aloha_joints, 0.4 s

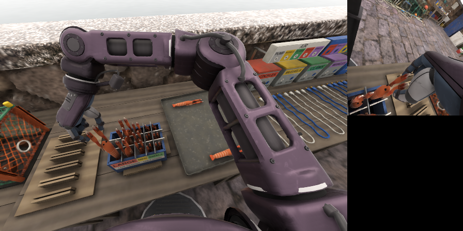R joints 108 -8 -89 80 141 -73 -60, 298 211 252, -2 -2 -100, -82 57 1, 18, tips 13 18 104, 13 59 105, 6 37 54, -9 35 49, -18 34 44. Torso joints 637. Base. Head -1 50. Camera 128 -2 522, 64 -2 -77, -3 -100 0
[1.893, -0.139, -1.547, 1.405, 2.464, -1.274, -1.053, 0.22, 0.013, 0.018, 0.104, 0.013, 0.059, 0.105, 0.006, 0.037, 0.054, -0.009, 0.035, 0.049, -0.018, 0.034, 0.044, 0.637, 0.000, 0.000, 0.000, -0.026, 0.872]

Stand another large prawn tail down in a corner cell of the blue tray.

[1.777, -0.162, -1.649, 1.414, 2.413, -1.210, -1.091, 0.03, 0.014, 0.026, 0.103, 0.014, 0.051, 0.103, 0.006, 0.037, 0.054, -0.009, 0.035, 0.048, -0.018, 0.034, 0.044, 0.636, 0.000, 0.000, 0.000, -0.026, 0.872]
